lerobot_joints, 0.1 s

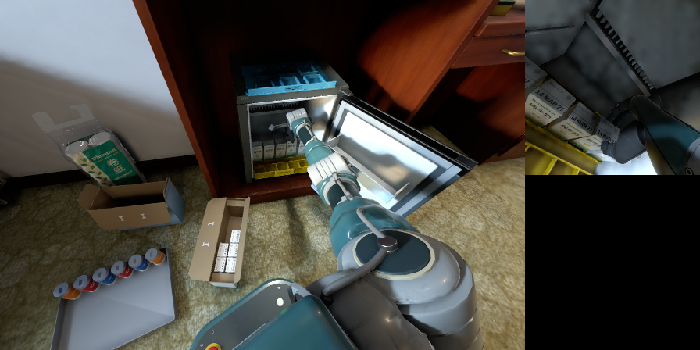R joints 47 35 -11 35 17 -46 4, 662 -554 305, -5 -21 -98, 92 -40 4, 33, tips 15 20 124, 24 68 125, 7 69 125, -10 43 56, -22 41 51. Torso joints 224. Base. Head -32 52. Camera 117 -43 938, 52 -32 -79, -53 -85 0
{"j1.pos": 46.6, "j2.pos": 34.7, "j3.pos": -11.3, "j4.pos": 35.2, "j5.pos": 16.9, "j6.pos": -45.6, "j7.pos": 4.2, "grip.pos": 34, "thumb_x.pos": 14.7, "thumb_y.pos": 20.5, "thumb_z.pos": 124.3, "index_x.pos": 24.1, "index_y.pos": 68.2, "index_z.pos": 125.2, "middle_x.pos": 6.6, "middle_y.pos": 68.7, "middle_z.pos": 125.2, "ring_x.pos": -9.7, "ring_y.pos": 42.9, "ring_z.pos": 55.9, "little_x.pos": -21.7, "little_y.pos": 41.4, "little_z.pos": 51.2, "t1.pos": 224.1, "forward.pos": 0.0, "left.pos": 0.0, "turn_left.pos": 0.0, "pan.pos": -32.0, "tilt.pos": 51.9}

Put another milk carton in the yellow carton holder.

{"j1.pos": 46.9, "j2.pos": 35.1, "j3.pos": -10.1, "j4.pos": 33.5, "j5.pos": 19.8, "j6.pos": -44.2, "j7.pos": 1.8, "grip.pos": 19, "thumb_x.pos": 16.8, "thumb_y.pos": 52.4, "thumb_z.pos": 114.3, "index_x.pos": 21.5, "index_y.pos": 54.6, "index_z.pos": 121.0, "middle_x.pos": 5.3, "middle_y.pos": 52.5, "middle_z.pos": 119.2, "ring_x.pos": -9.8, "ring_y.pos": 43.2, "ring_z.pos": 55.7, "little_x.pos": -20.9, "little_y.pos": 40.5, "little_z.pos": 51.9, "t1.pos": 224.2, "forward.pos": 0.0, "left.pos": 0.1, "turn_left.pos": 0.0, "pan.pos": -31.9, "tilt.pos": 51.9}
